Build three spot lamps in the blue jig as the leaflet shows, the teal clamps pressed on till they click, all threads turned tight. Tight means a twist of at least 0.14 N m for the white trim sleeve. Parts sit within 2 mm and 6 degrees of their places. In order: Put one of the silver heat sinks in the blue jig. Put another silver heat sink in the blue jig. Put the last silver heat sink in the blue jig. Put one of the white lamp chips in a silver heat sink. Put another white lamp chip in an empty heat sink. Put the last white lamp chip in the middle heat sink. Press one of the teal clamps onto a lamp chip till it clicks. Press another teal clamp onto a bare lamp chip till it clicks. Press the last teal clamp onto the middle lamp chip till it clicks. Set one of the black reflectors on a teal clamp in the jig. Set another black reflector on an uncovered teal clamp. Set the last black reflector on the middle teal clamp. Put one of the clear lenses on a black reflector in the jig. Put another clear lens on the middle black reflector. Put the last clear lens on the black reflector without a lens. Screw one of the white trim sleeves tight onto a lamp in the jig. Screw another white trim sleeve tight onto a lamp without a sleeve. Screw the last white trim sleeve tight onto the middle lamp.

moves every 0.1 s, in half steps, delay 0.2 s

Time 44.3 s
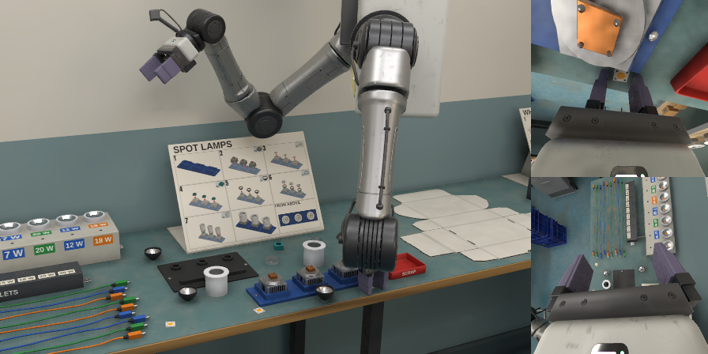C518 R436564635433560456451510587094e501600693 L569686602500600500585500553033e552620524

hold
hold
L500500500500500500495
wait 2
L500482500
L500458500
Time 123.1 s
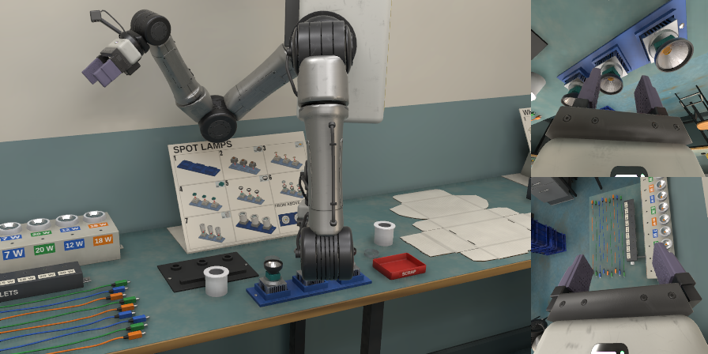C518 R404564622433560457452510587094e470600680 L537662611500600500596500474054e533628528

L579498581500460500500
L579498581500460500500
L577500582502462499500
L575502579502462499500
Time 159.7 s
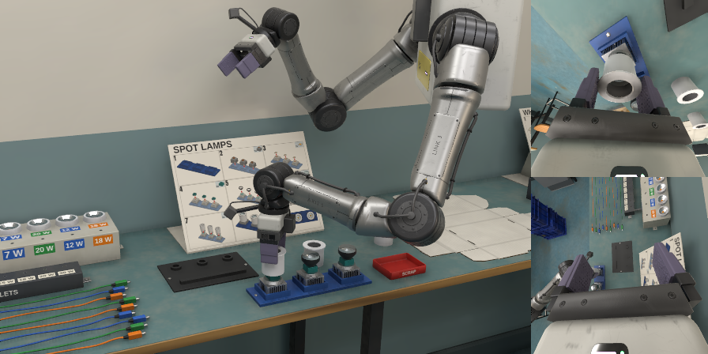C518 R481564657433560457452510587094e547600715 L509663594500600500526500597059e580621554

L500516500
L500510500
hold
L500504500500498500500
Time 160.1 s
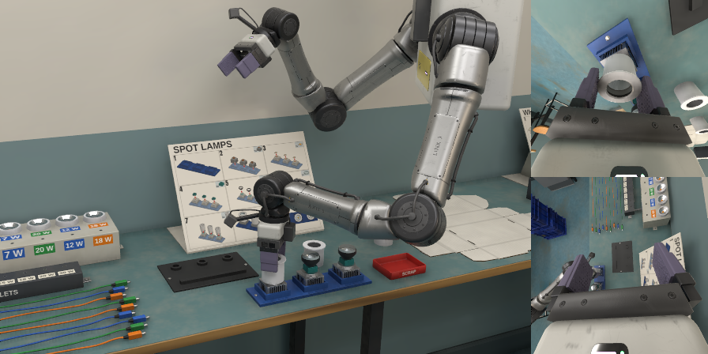C518 R481564656433560457452510587094e547600715 L509666594500600500526500596059e580621555

hold
L500504500500506500500
L500502500500544500500
L500502500500584500500
L500502500500606500500
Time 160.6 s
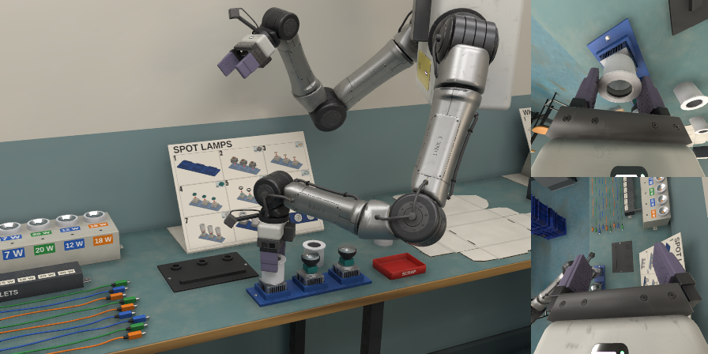C518 R481564656433560457452510587094e547600715 L509666594500600500530500596059e580620553

L500502500500612500500
L500502500500612500500
L500502500500612500500
L500502500500610500500
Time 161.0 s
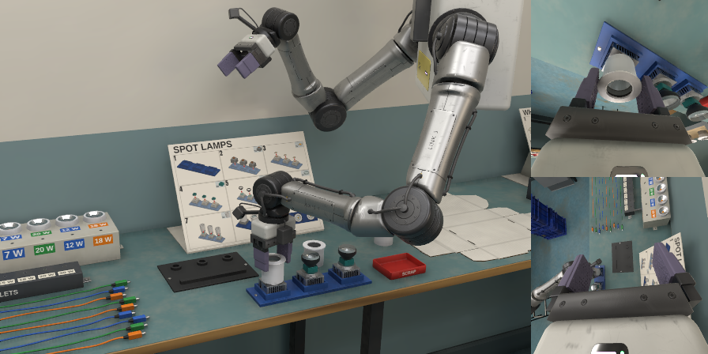C518 R481564656433560457452510587094e547600715 L508666594500600500586500551059e573614544

L500502500500610500500
L500502500500610500500
L500502500500612500500
L500502500501610502500
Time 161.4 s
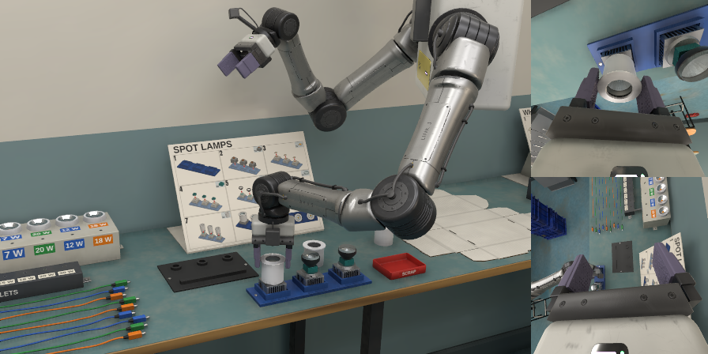C518 R481564656433560457452510587094e547600715 L509666594500600500599500486059e568608540

L500502500501610502500
L500502500500610500500
L500502500500604500511
L500502500500568500500
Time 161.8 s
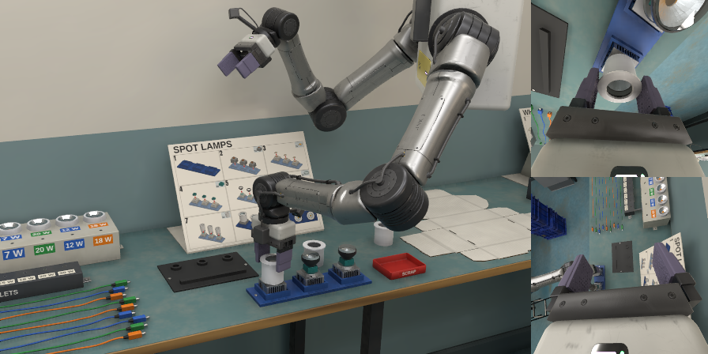C518 R481564656433560457452510587094e547600715 L509666594500600500560500420059e563602535

L500502500501528502500
hold
L501500502500492500500
L500500500500456500500e513516507
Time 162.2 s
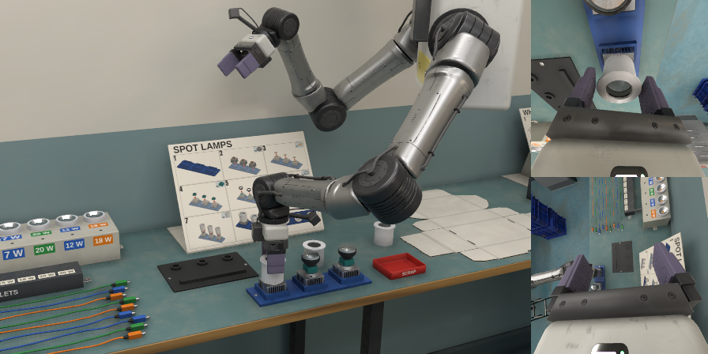C518 R481564657433560457452510587094e547600715 L509666594500600500515500401070e560598534

L500500500500418500500
L501500502500396500500
L501500502500392500500
L500500500500390500500
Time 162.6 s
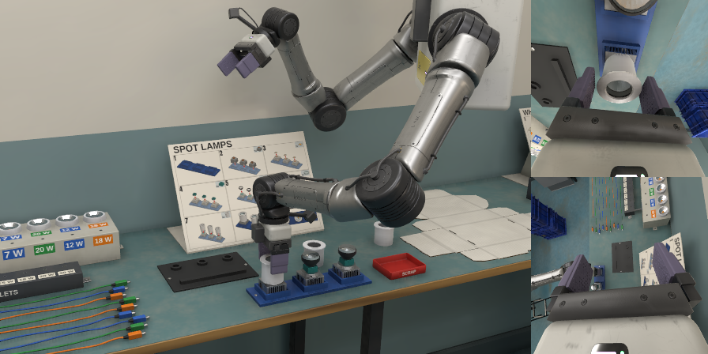C518 R481564656433560457452510587094e547600715 L509666594500600500542500409070e562601535

L500500500500390500500
L500500500500390500500
L500500500500390500500e530536529
L500500500499392498500
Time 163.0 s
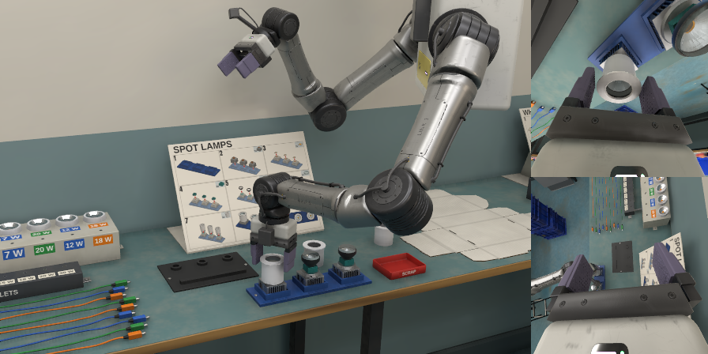C518 R481564656433560457452510587094e547600715 L509666594500600501596500473070e568608539

L500500500499392498500
L500500500500392500500
L500500500500390500500
L500502500500390500500
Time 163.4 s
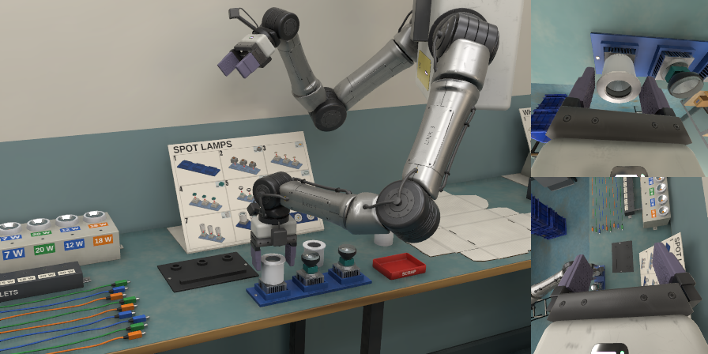C518 R481564657433560457452510587094e547600715 L509666594500600500592500539070e573613544

L498500501500390500500
L500500500498392501500
L500500500498392501500
L501500502500392500500
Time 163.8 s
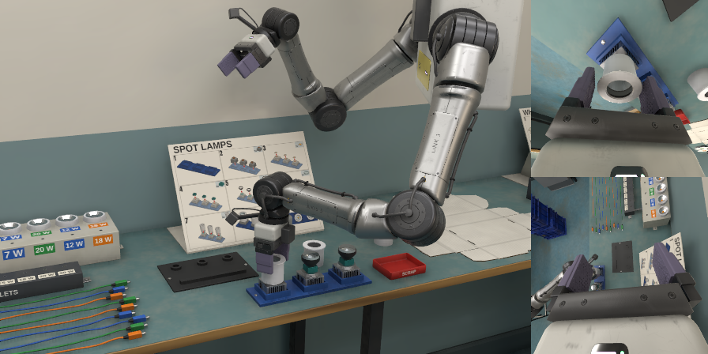C518 R481564657433560457452510587094e547600715 L508666594500600501529499596070e581621555

L501500502500392500500
L500500500500392500500
L500502500500390500500
L500500500500390500500
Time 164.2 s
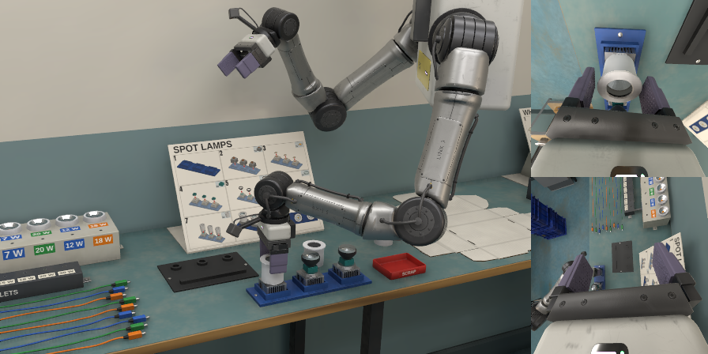C518 R481564656433560457452510587094e547600715 L509666594500600500455500589070e586627568

L500500500500392500500
L500500500500392500500
L500500500499392498500
L498500501499392498500
